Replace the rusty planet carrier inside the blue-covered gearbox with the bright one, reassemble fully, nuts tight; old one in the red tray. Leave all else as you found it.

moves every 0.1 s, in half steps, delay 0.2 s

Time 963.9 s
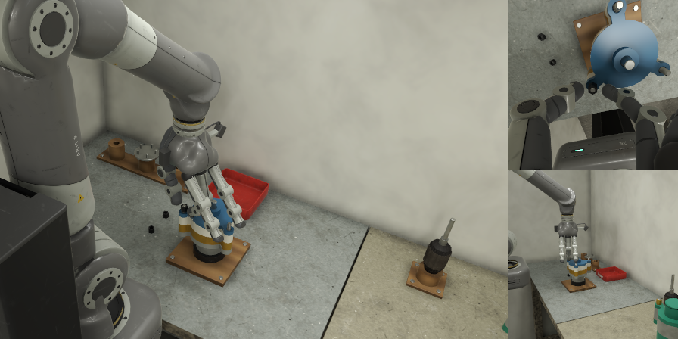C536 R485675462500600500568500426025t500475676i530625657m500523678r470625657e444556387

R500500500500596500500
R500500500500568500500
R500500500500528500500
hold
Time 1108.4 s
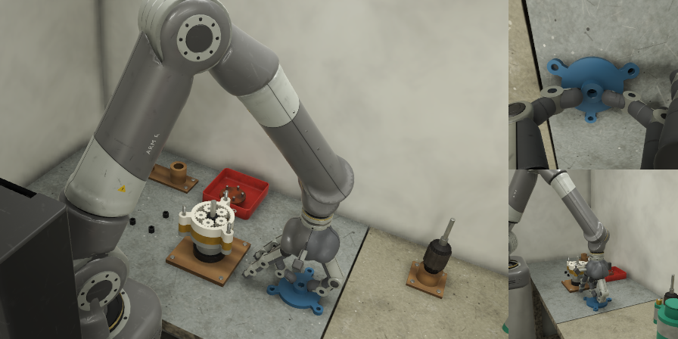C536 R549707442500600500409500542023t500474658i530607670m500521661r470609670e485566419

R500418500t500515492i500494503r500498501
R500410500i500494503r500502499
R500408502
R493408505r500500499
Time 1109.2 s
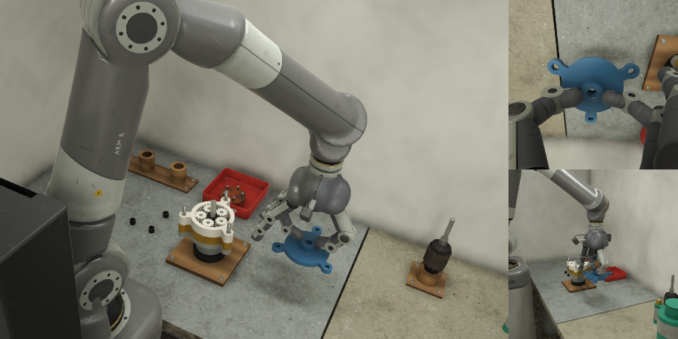C536 R547674443500600500409500542023t500474659i530595676m500521661r470605672e469558405

R387482552
R383488552
R383488550r500497501
R396490545
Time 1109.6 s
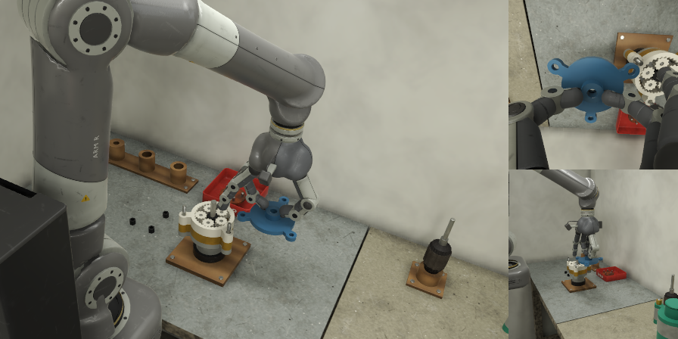C536 R526666453501600500409501542023t500474659i530595676m500521661r470598675e456556395

R416494540
R446506525
R474516511
R491514505
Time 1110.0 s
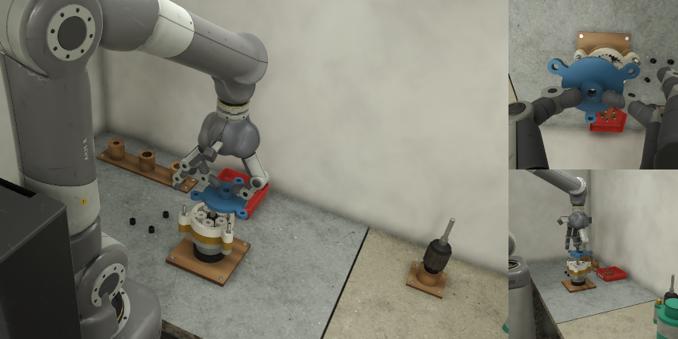C536 R503664463501600500409501542023t500474659i530595676m500521661r470595676e450556388

hold
hold
hold
R500506498500498500500
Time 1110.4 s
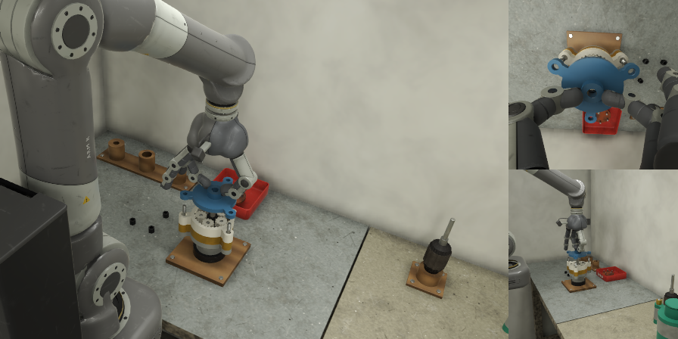C536 R499666464500600500409500541023t500475659i530595676m500521661r470595676e450556389

R498516500498498498500
R498524500
R500526500500500498500
R500528500
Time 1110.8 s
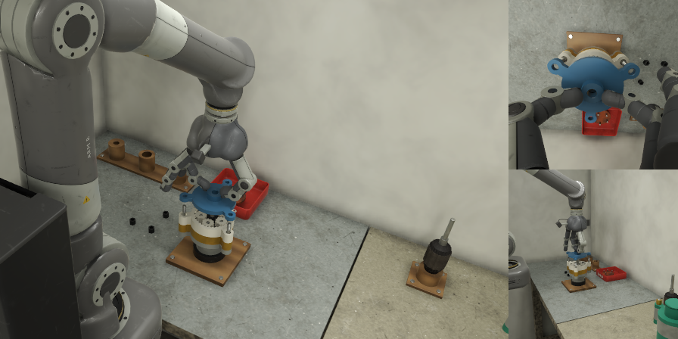C536 R499668464501600499409501541023t500474659i530595676m500521661r470595676e451556390

R500530500
R500526500
R500520498
R500512498
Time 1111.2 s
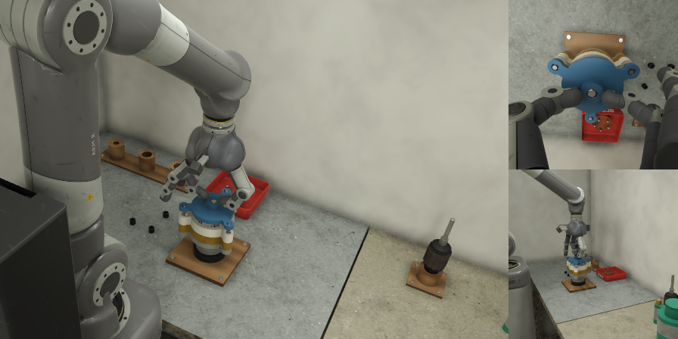C536 R499675464502600499409502541023t500474659i530595676m500521661r470595676e452556393

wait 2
Rt500512494m500483491r500499500
Rt500504498m500494497r500499500
Rt500499500m500501500r500501500
Rt500498500m500502500r500501500
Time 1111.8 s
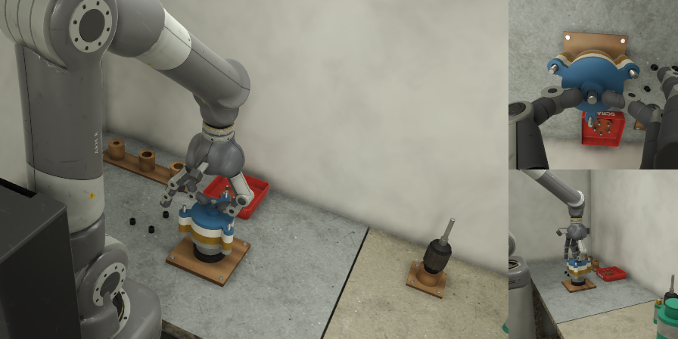C536 R499678464502600499409502541024t500474659i530595676m500521660r470595676e453556394

Rt500496500m500504500
Rt500495500i500504498m500506500r500503498
Rt500497500i500516491m500504500r500516491
Rt500499500i500519489r500520489
Ri500519488r500519488
Ri500515489r500514489
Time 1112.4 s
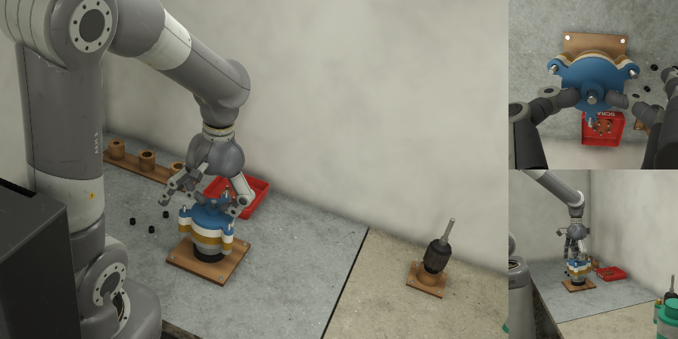C536 R499678464502600499409502541033t500470658i530603672m500526661r470604672e453556394

Rt500501500i500511491r500506495
Ri500508494r500506495
hold
R500498500t500504500i500502498m500495500r500507494
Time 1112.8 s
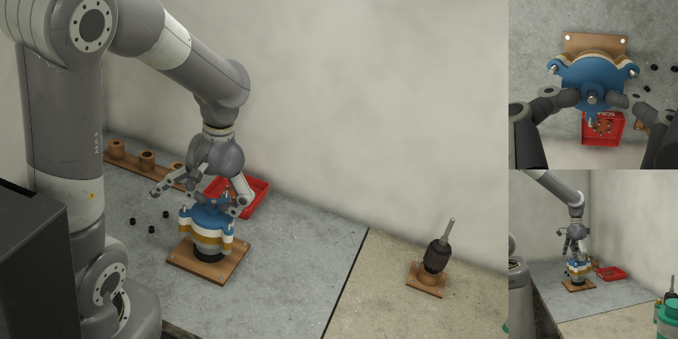C536 R499678464502600499409502541032t500471658i530621660m500527661r470617664e453556394

R500488500t500505500
R498472502m500494500
R489454505500502500500t500504500m500494500
R479446509500504500500
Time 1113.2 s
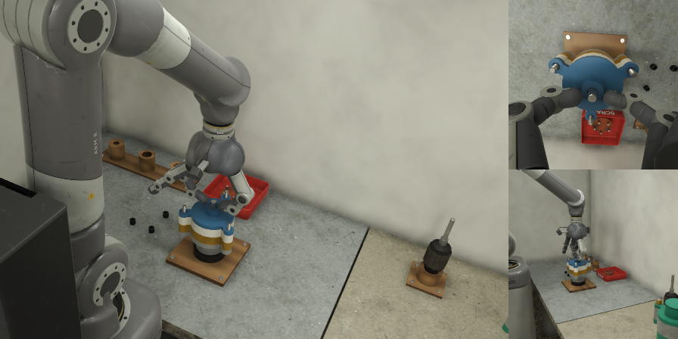C536 R499676464502600499409502541025t500474658i530624657m500523661r470623658e453556394

R459464519500508500500t500503500
R438494528500512502500t500503499
R419524536500516502500t500504499
R408544541500518502500t500502498i500499502m500494497r500499501
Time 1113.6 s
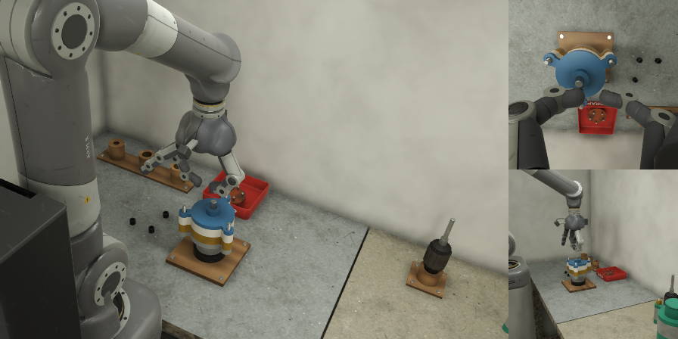C536 R492667467502600500411502545017t500477659i530624657m500518661r470625657e450556389

R404552542500518502500t500502500i500501500m500499500r500500499
R404554542502516502500t500502498i500498502m500494497r500499501
R408558541502516502500t500501501i500500499m500502501r500501499
R415562538502516502500r500504497
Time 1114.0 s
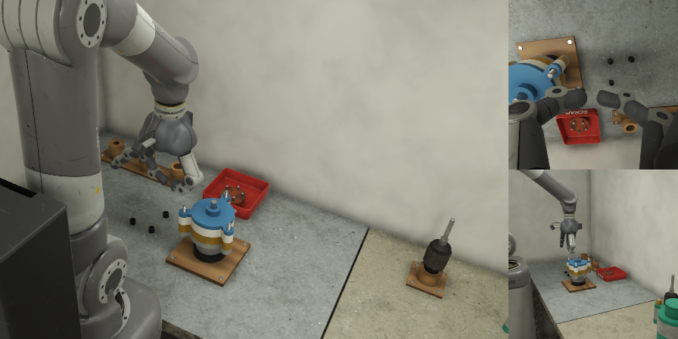C536 R472676476501600499418502557011t500480657i530625657m500515659r470623659e451556394

R434570530502512502500t500500501i500505496r500503497
R455576521504508502500i500505496r500501499
R474578511
R490572503502502502500
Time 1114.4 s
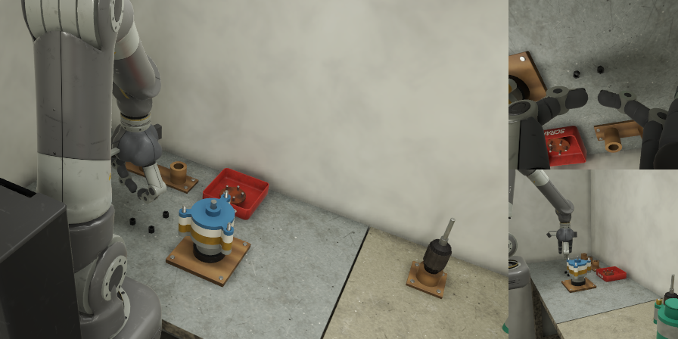C536 R456691483501600499424501565012t500481658i530621660m500516660r470625657e454557407

R498556500
R502538500502500500500
R502518500
hold
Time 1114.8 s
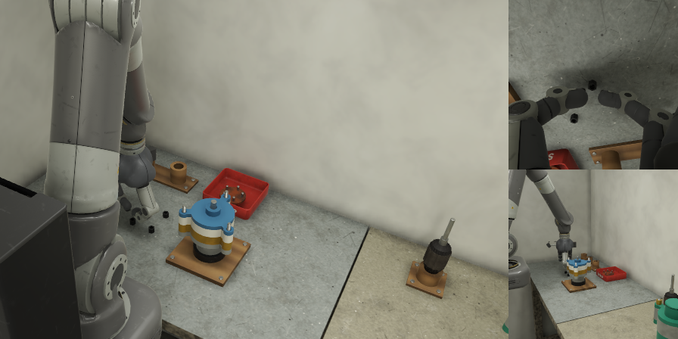C536 R453705484500600499425500567012t500481658i530625657m500516660r470625657e457560420

hold
hold
R500500500
R500504500
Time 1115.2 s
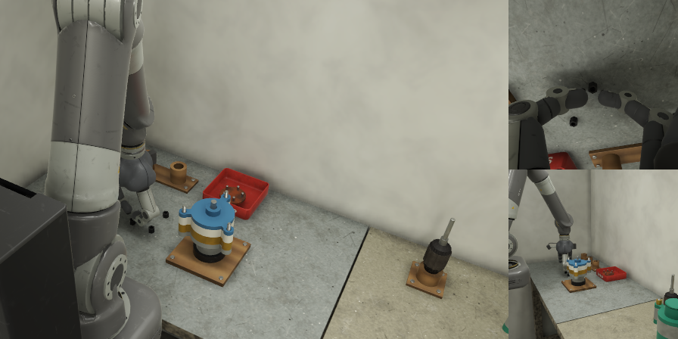C536 R453706484500600500425500566012t500481658i530625657m500516660r470624657e457560422

R500510500
R500514500
R500514500
R500510500
R500506500
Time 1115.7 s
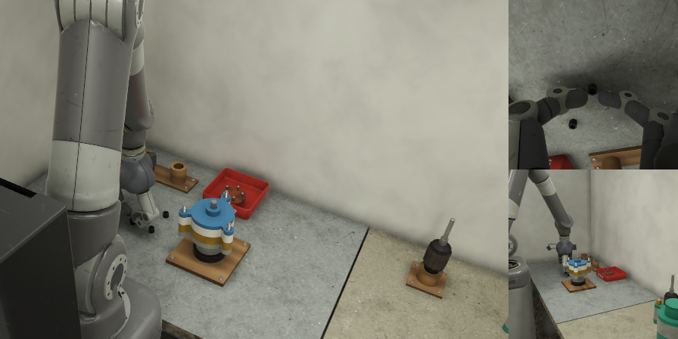C536 R453708484500600500425500566012t500481658i530625657m500516660r470624657e458561424

hold
hold
hold
Rt500505500m500495500
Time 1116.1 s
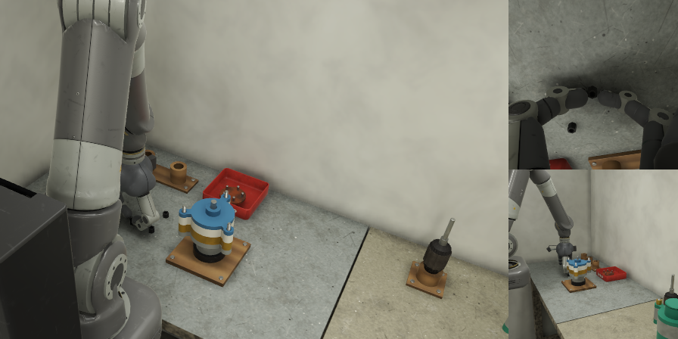C536 R453710484500600500425500566012t500481658i530625657m500516660r470624657e458562425

hold
Rt500505500m500495500
Rt500504500m500495500
Rt500500499i500499501m500497499
Rt500502498i500497503m500494497r500496503
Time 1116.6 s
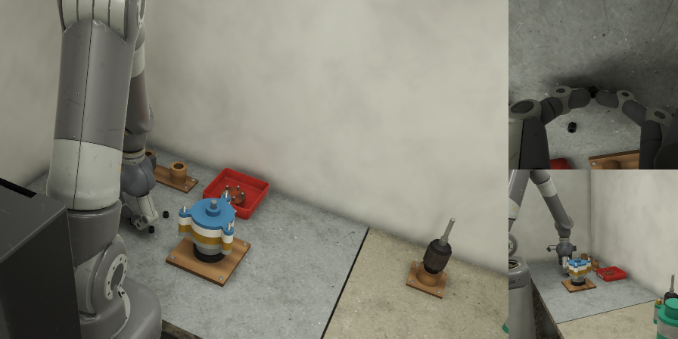C536 R453710484500600500425500566005t500484658i530625657m500513661r470624657e458562425

Rt500504496i500493506m500492494r500493506
Ri500491507m500493495r500493506
Rt500506497i500492507m500492496r500492506
Ri500492506r500492506
Ri500492506r500492506
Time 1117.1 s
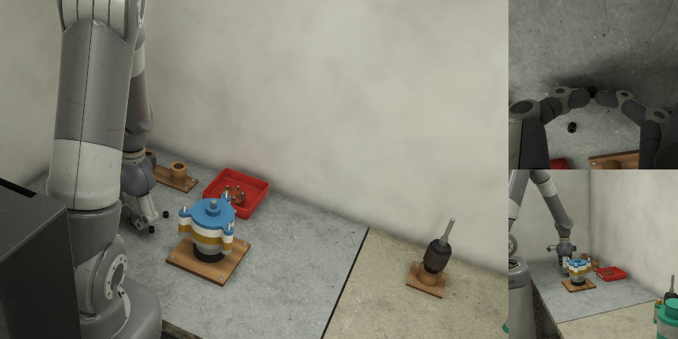C536 R453710484500600500425500566005t500484658i530619662m500512660r470619662e458562425

Ri500492505r500492505
Ri500492505r500492505
R500490500i500494504r500493504
R500476500i500493504r500492504
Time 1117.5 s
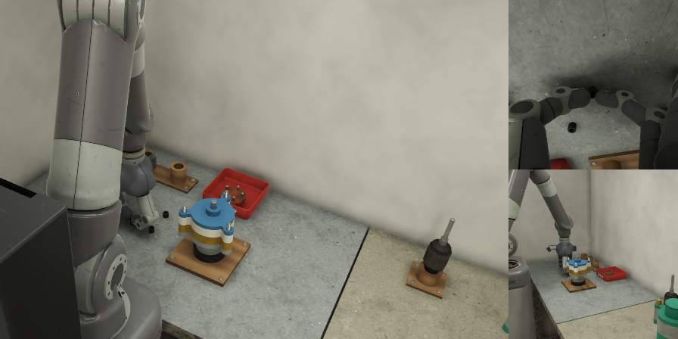C536 R453710484500600500425500566005t500484658i530610669m500513660r470610669e458562425

R502458498500502500500
R509440493500504500500i500498501r500494503
R520426486500508500500i500498501r500494503
R535420476500514500500
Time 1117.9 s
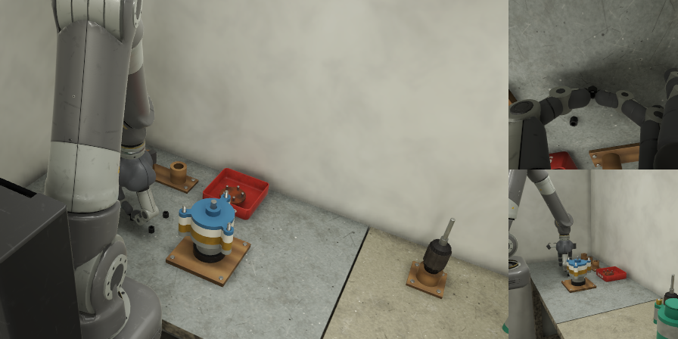C536 R453704484500600500426500567005t500484658i530602674m500513660r470601673e457560420

R555418463498524500500
R573422449498532500500
R584424442498536500500
R584428440498536500500i500498501
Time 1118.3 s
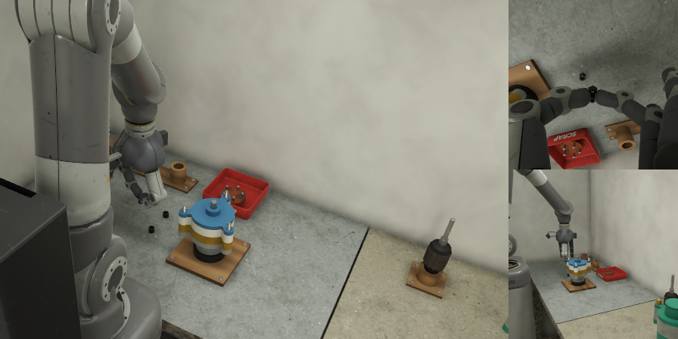C536 R461687479500600501433499575005t500484658i530600674m500513660r470596676e453556402

R575440447498532500500
R562462457496526499500
R544488471496518499500
R524514487498510498500
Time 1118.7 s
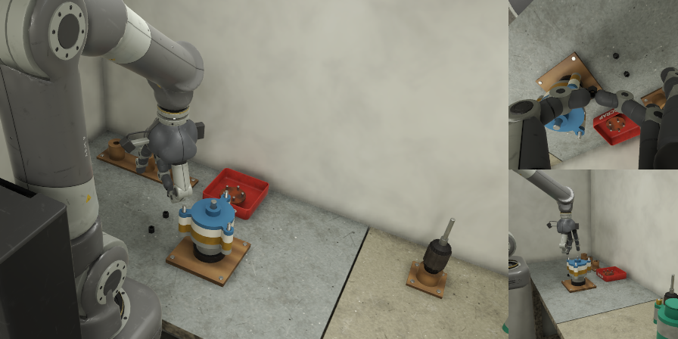C536 R480671466499600501457498590005t500484658i530599675m500513660r470595676e446556384

R509522495498504498500
hold
hold
hold
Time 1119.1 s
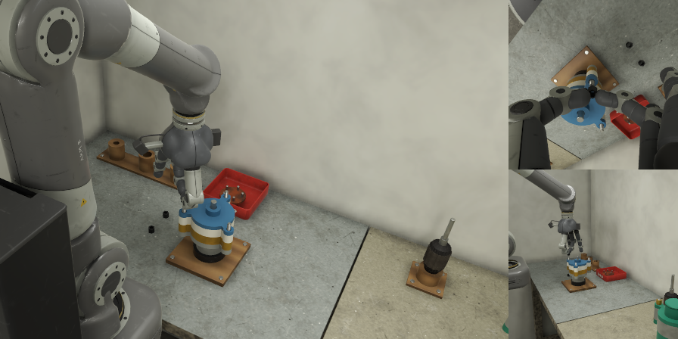C536 R484672463500600500463500593005t500484658i530598675m500513660r470595676e447556385

R500510498
R500518498
R500520500
R500518500
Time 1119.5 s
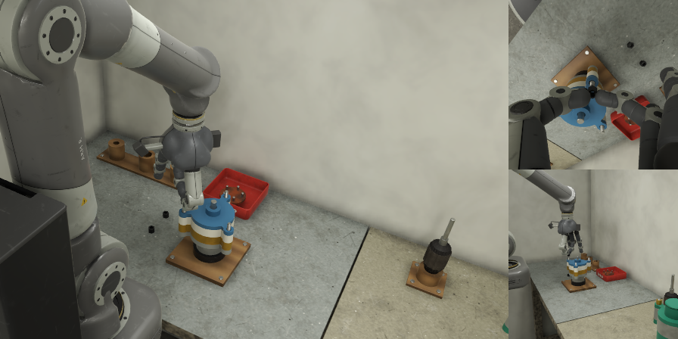C536 R485673463500600500463500593005t500484658i530598675m500513660r470595676e447556385

R500512500
R500504500
hold
hold
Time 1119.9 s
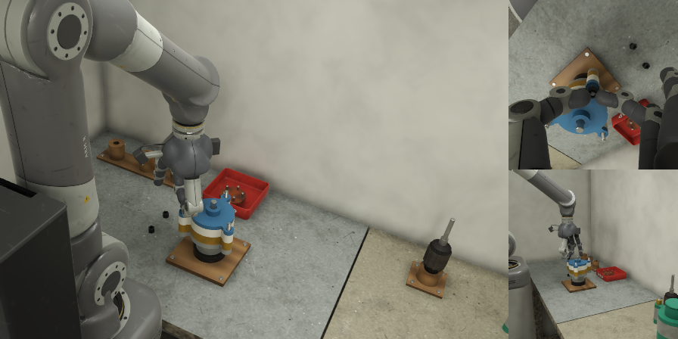C536 R485677463500600500463500593005t500484658i530598675m500513661r470595676e448556387

Rt500503499m500495498
Rt500500499m500499500
Rt500498500m500502500
Rt500497500m500503500
Rt500496500m500504500
Rt500497500i500507496m500504500r500508496
Ri500515491m500502500r500517491
Ri500520487r500517490
